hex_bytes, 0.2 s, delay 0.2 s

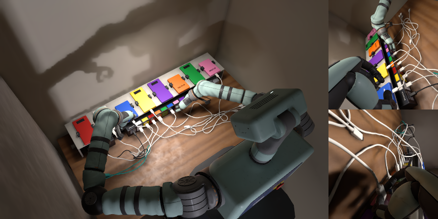R 110 1244 815, -34 88 32, -72 -2 -70, 3, tips 16 31 90, 15 55 92, 5 38 53. L -134 1031 584, -6 100 6, -66 0 -75, 9, tips 15 -24 90, 14 -55 92, 5 -36 62. Base. Camera 2074, 2 84 54, 100 -2 0

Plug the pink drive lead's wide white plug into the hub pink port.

80A80E7FB800800800ED28017D780080981C800800800800800800800800800800E2E800800800800800800800800800800800800
